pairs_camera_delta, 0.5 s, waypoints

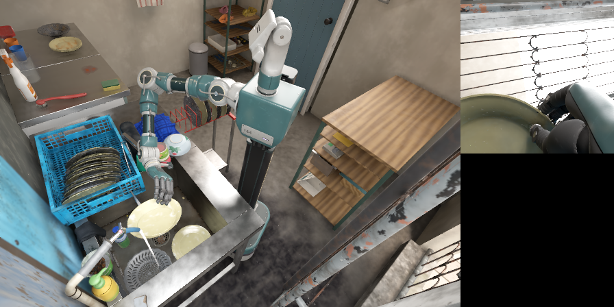R -259 180 899, -5 96 -29, 80 -14 -59, 0, tips 17 58 119, 21 71 125, 5 67 124, -13 65 121, -27 67 109. Base. Camera 1251, 9 -66 -75

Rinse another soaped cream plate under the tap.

position x=-11 y=+21 z=-29 rotation rx=-16.4 ry=+22.9 rz=+3.2 thumb thumb_x=+1 thumb_y=+17 thumb_z=-11 index index_x=-1 index_y=-15 index_z=-4 middle middle_x=+0 middle_y=-5 middle_z=-2 ring ring_x=+0 ring_y=-1 ring_z=+0 little little_x=+0 little_y=+0 little_z=+0 | base forward=+0 left=+0 turn_left=+0.0
